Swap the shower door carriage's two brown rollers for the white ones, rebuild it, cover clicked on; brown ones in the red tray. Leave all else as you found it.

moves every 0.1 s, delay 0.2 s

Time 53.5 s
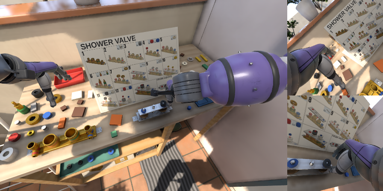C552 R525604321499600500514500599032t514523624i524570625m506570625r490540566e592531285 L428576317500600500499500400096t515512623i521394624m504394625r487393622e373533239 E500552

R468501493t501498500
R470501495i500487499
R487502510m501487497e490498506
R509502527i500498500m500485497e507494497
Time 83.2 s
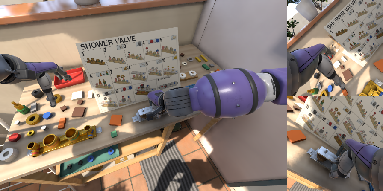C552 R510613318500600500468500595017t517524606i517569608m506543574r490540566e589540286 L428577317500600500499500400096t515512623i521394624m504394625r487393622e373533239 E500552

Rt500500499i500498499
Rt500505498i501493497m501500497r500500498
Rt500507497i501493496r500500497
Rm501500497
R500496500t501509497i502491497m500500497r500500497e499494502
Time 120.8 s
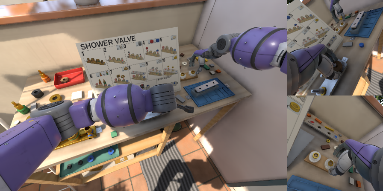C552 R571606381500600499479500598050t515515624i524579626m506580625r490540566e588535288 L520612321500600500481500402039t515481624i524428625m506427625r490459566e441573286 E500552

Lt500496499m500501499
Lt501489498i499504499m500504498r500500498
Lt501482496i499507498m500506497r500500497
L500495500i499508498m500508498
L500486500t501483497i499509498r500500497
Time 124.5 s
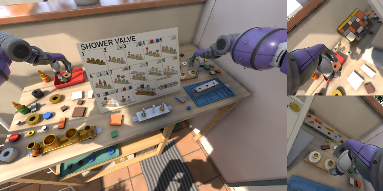C552 R571606381500600500479500598050t515515624i524579626m506580625r490540566e588535288 L406594364501600499497499400035t515479624i524429625m506429625r490458556e388549267 E500552

L490526531
L495527515501499501500
L499519504
L500510501
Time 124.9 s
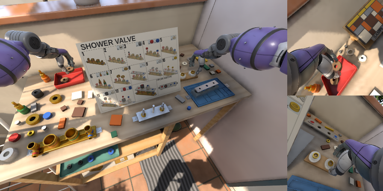C552 R571606381500600499479500598050t515515624i524579626m506580625r490540566e588535288 L401603376501600499499499400035t515479624i524429625m506429625r490458556e400552278 E500552

hold
hold
hold
hold
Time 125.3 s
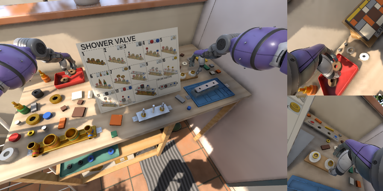C552 R571606381500600500479500598050t515515624i524579626m506580625r490540566e588535288 L401607377500600500500500400035t515479624i524429625m506429625r490458556e401553279 E500552

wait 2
L501507500
L501514500e502502501
L501516500
L500515500
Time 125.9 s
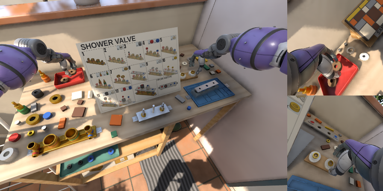C552 R571606381500600500479500598050t515515624i524579626m506580625r490540566e588535288 L401609377500600500500500400035t515479624i524429625m506429625r490458556e401554279 E500552

L500515500
L500512500t500483496r500499500
L500507500
hold
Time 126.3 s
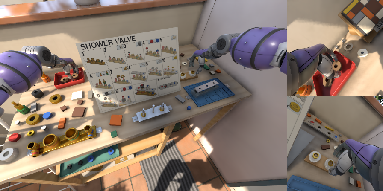C552 R571606381500600499479500598050t515515624i524579626m506580625r490540566e588535288 L401615377500600500500500400035t515479624i524429625m506429625r490458556e403556280 E500552

hold
Lt501487498i499506499m500506498
Lt500496500i500502500m500502500
Lt500501500i500499500m500499500
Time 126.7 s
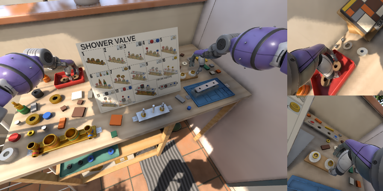C552 R571606381500600500479500598050t515515624i524579626m506580625r490540566e588535288 L401616377500600500500500400035t514479624i524429625m506429625r490457556e403556280 E500552

L500499500t500501500i500499500m500499500
L500490500t500501500i500498500m500498500
L500479500t500502500i500497500m500498500
L500472500t500505500i500494500m500494500r500501501
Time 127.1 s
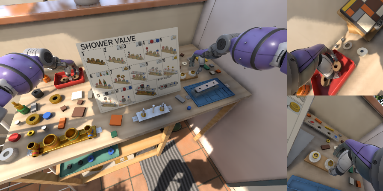C552 R571606381500600499479500598050t515515624i524579626m506580625r490540566e588535288 L401616377500600500500500400039t514481624i524428625m506427626r490457556e403556279 E500552

L500467500t501506500i500493500m500493500r500501505
L500460497t501504500r500501505
L499457492r500501505
L499468477r500501505
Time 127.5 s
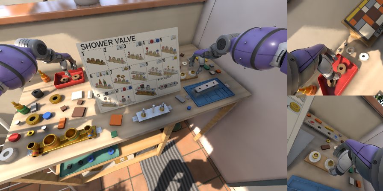C552 R571606381500600499479500598050t515515624i524579626m506580625r490540566e588535288 L401603377500600500500500400050t514486625i524422625m506421626r490458559e398551278 E500552

L499482461r500501504e467492465
L501491452i499500500r500501504e466492458
L504494450r500501502e470488457
L505494450
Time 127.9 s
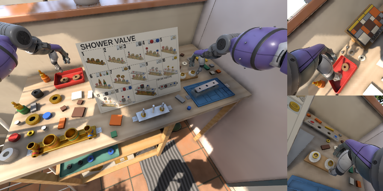C552 R571606381500600499479501598050t515515624i524579626m506580625r490540566e588535288 L401590365499600501500501400052t515487624i524420625m506420626r490459564e386547265 E500552

L506494451
L506493451
L506493453
L505495462
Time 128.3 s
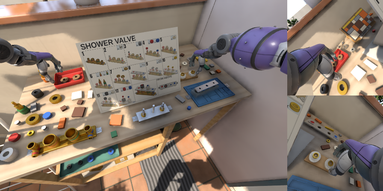C552 R571606381500600499479500598050t515515624i524579626m506580625r490540566e588535288 L403587344499600501500501400052t515487624i523420625m506420626r490460566e376539246 E500552

L503498474
L502499487
L501500496
L500500500499500500500
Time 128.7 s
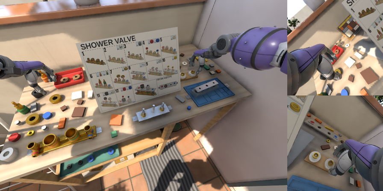C552 R571606381500600500479500598050t515515624i524579626m506580625r490540566e588535288 L404585329500600501500501400052t515487624i523420625m506420626r490460566e372532236 E500552

L499500500
hold
hold
hold
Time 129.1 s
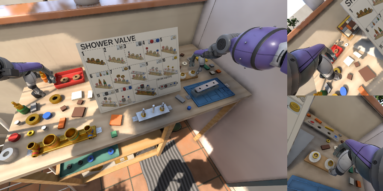C552 R571606381500600500479500598050t515515624i524579626m506580625r490540566e588535288 L404585329500600500500500400052t515487624i523420625m506420626r490460566e373532236 E500552

R500508500
R499515500
R499518500
R499515500501500500500
R499510500
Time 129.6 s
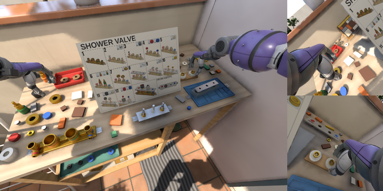C552 R571610381500600499479501598050t515515624i524579626m506580625r490540566e587538289 L404585329500600500500500400052t515487624i523420625m506420626r490460566e372532236 E500552

R500503500
hold
hold
Rt500505500i500495500m500495500
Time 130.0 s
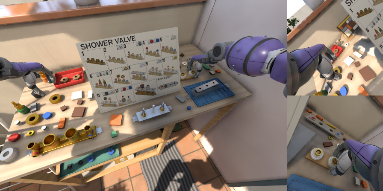C552 R571613381500600500479500598050t515515624i524579626m506580625r490540566e586539289 L404585329500600500500500400052t515487624i523420625m506420626r490460566e373532236 E500552

hold
Rt500505500i500495500m500495500
Rt500504500i500494500m500495500
Rt500504500i500494500m500495500
Rt500504500i500494500m500495500
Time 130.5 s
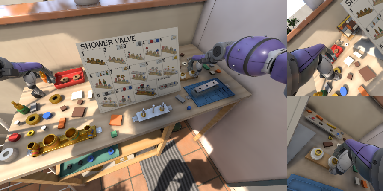C552 R571613381500600500479500598040t515519625i524574626m506574625r490540566e586539289 L404585329500600500500500400052t515487624i523420625m506420626r490460566e373532236 E500552

Rt500504499i500498499m500499499
Rt501511498i499496499m500496499r500500498
Rt502518496i499494498m500494497r500500497
Rt502518496i499492498m500492497
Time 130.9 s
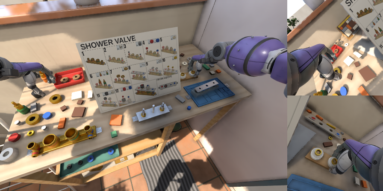C552 R571613381500600500479500598037t515520625i524571626m506572625r490540566e586539289 L404585329500600500500500400052t515487624i523420625m506420626r490460566e373532236 E500552

R500495500t501518496i499490498m500491497r500500497
R500488500r500500497
R500480499
R499473497500499500500r500500497
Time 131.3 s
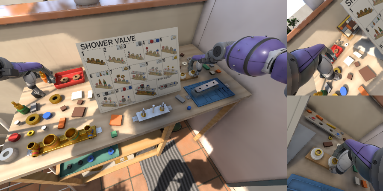C552 R571612381500600500479500598035t515522624i524571625m506572625r490540563e587538288 L404585329500600500500500400052t515487624i523420625m506420626r490460566e373532236 E500552

R497469489500498500500e517474491
R493469475499497500500t502518496r500501497e525467483
R491475461499496500500
R489486452499496500500
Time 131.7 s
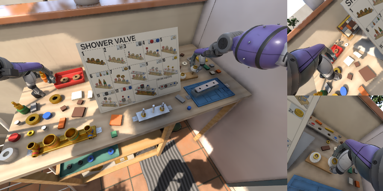C552 R570600378500600501477499597034t515522624i524570625m507572625r490540559e594527284 L404585329500600500500500400052t515487624i523420625m506420626r490460566e373532236 E500552

R485495449500497500500r500501498
R480500449499497500500
R474500454499496500500
R467500457499496500500r500501499e510497487
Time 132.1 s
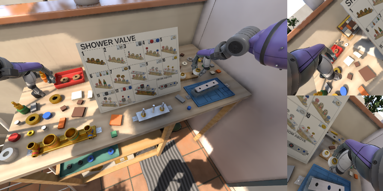C552 R564595358501600501472499596034t515522624i524570625m507572625r490542557e607521272 L404585329500600500500500400052t515487624i523420625m506420626r490460566e372532236 E500552

R462500463499496501500e503499496
R458501467499496501500e498500503
R455502469499497500500e491501511
R456500471500497500500e490501513
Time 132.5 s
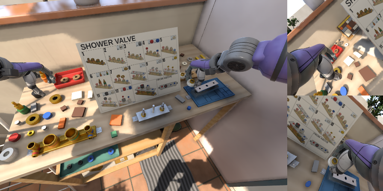C552 R547595338500600500466500594034t515522624i524570625m507572625r490543556e609520269 L404585329500600500500500400052t515487624i523420625m506420626r490460566e372532236 E500552

R455501471499496500500e487504516
R457504472499496500500e483506519
R463505477500497500500e484503518
R475511483500498500500
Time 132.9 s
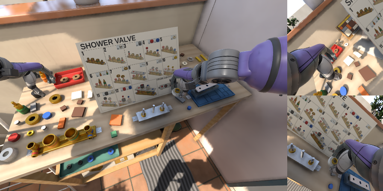C552 R530595328500600500462500592034t515522624i524570625m507572625r490543556e603522276 L404585329500600500500500400052t515487624i523420625m506420626r490460566e373532236 E500552

R487510491
R495506496499499501500
hold
hold
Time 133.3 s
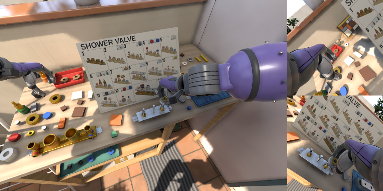C552 R520599322500600500460500592034t515522624i524570625m507571625r490543556e599525280 L404585329500600500500500400052t515487624i523420625m506420626r490460566e373532236 E500552

Rt503518496
hold
hold
R500500500501500500500
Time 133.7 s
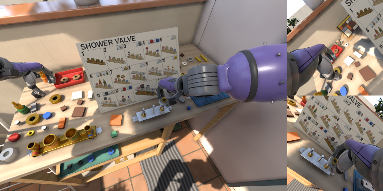C552 R520599321500600499459500591034t515522624i524570625m507571625r490543556e599525280 L404585329500600500500500400052t515487624i523420625m506420626r490460566e373532236 E500552

hold
R500500500
hold
R500503500
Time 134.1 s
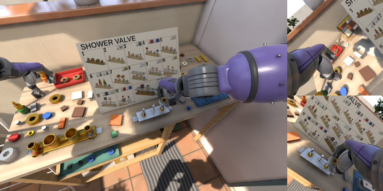C552 R520599321500600500459500591034t516521624i524570625m507571625r490543556e599525280 L404585329500600500500500400052t515487624i523420625m506420626r490460566e373532236 E500552

R500510501
R500515501
R500516500
R500512500
hold
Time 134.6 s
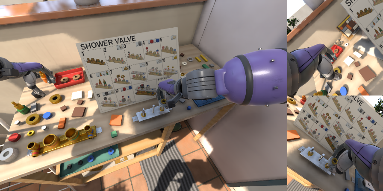C552 R520604322500600500459500591034t516521624i524570625m507571625r490543556e599529280 L404585329500600500500500400052t515487624i523420625m506420626r490460566e373532236 E500552

hold
hold
R500501500
R500503500
R500505500
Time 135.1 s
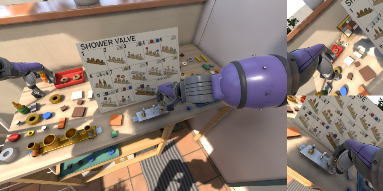C552 R520606322500600500459500591034t516521624i524570625m507571625r490543556e599530281 L404585329500600500500500400052t515487624i523420625m506420626r490460566e373532236 E500552

R500506500
R500505500
R500505500e498499502
R500505500e498499502
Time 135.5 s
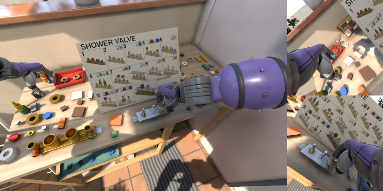C552 R520608322500600500459500591034t516521624i524570625m507571625r490543556e598531281 L404585329500600500500500400052t515487624i523420625m506420626r490460566e373532236 E500552

R500505500
R500505500t500518496m499492498
R500505500
R500504500
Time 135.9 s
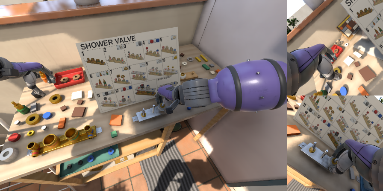C552 R520610322500600500459500591034t516521624i524570625m507571625r490543556e598532281 L404585329500600500500500400052t515487624i523420625m506420626r490460566e373532236 E500552

hold
hold
hold
Rt501509498i499495499m500496499
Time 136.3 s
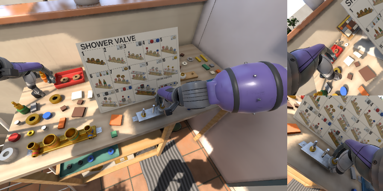C552 R520612322500600500459500591034t515521624i524570625m506571625r490543556e597532281 L404585329500600500500500400052t515487624i523420625m506420626r490460566e373532236 E500552

Rt500499500i500499500m500499500
Ri500501500m500501500
R501499500t500499500i500502500m500502500
R500489500t500499500i500503500m500503500
R500478500t500498500i500503500m500503500
R500472500t500495500i500507500m500506500r500499504
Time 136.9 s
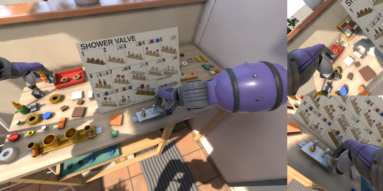C552 R520611321500600500459500591039t515519624i524573626m506573625r490543556e598531281 L404585329500600500500500400052t515487624i523420625m506420626r490460566e373532236 E500552

R503472502r500497506
R516478510499501499500i500504500r500498508e509482491
R531486519499502499500e516484484
R540493526500502500500r500500504e518489481
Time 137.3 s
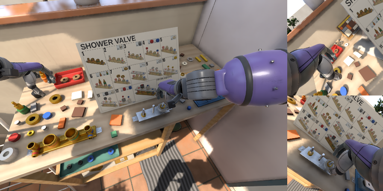C552 R521600322500600500459500591049t515515624i524579626m506579625r490541560e601524279 L404585329500600500500500400052t515487624i523420625m506420626r490460566e373532236 E500552

R543498527500502500500
R544499528500503500500r500500502
R545499529500503500500
R544500528500503500500
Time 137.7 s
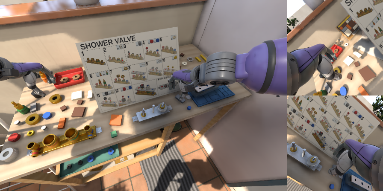C552 R539597333500600500462501593050t515514624i524579626m506579625r490540565e608521271 L404585329500600500500500400052t515487624i523420625m506420626r490460566e372532236 E500552

R542500530e502496497
R534500537500502500500e494494507
R522500543501503500500
R507501548500503499500
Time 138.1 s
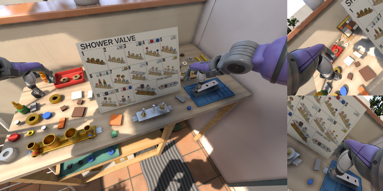C552 R558597346500600499466501594050t515514624i524579626m506579625r490540566e608520270 L404585329500600500500500400052t515487624i523420625m506420626r490460566e372532236 E500552

R492502549500502499500
R483508547501502500500
R482516540501503500500e462516531
R487521526
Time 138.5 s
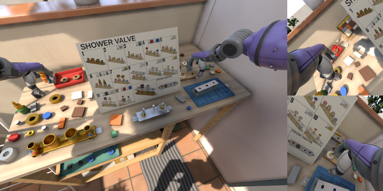C552 R559598366500600499469501595050t515514624i524579626m506579625r490540566e596524283 L404585329500600500500500400052t515487624i523420625m506420626r490460566e373532236 E500552

R493522512
R497515503
hold
L500500500
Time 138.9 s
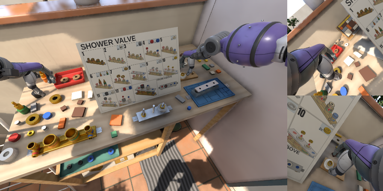C552 R555606376500600499472501596050t515514624i524579626m506579625r490540566e587530289 L404585329500600500500500400052t515487624i523420625m506420626r490460566e373532236 E500552

R500501500
hold
hold
hold
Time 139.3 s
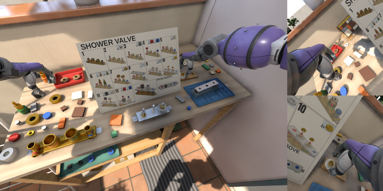C552 R555606376500600500472500596050t515514624i524579626m506579625r490540566e587530289 L404586329500600500500500400052t515487624i523420625m506420626r490460566e373532236 E500552

R500507500
R500514500
R500516500
R500514500
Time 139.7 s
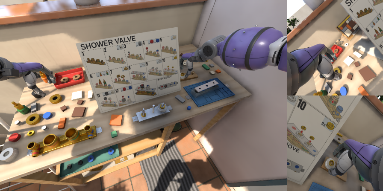C552 R555609376500600500472500596050t515514624i524579626m506579625r490540566e587532289 L404586329500600500500500400052t515487624i523420625m506420626r490460566e373532236 E500552

R500509500
hold
hold
hold
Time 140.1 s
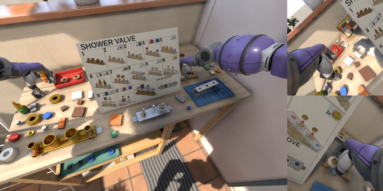C552 R555613376500600500472500596050t515514624i524579626m506579625r490540566e586535290 L404586329500600500500500400052t515487624i523420625m506420626r490460566e373532236 E500552

Rt500505500i500495500m500495500
hold
Rt500505500i500494500m500495500
Rt500504500i500494500m500495500
Rt500504500i500494500m500495500
Rt500504500i500497500m500495500
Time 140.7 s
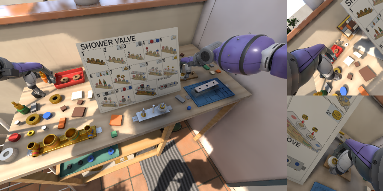C552 R555613376500600500472500596040t515519624i524574626m506574625r490540566e586534290 L404586329500600500500500400052t515487624i523420625m506420626r490460566e373532236 E500552

Rt500501500m500499500
Rt500508499i499496499m500497499r500500499
Rt501515497i499492498m500494498r500500497
Rt501519496i499491498m500492497
R500495500r500500497
R500487500t501519496i499489498m500491497r500500497
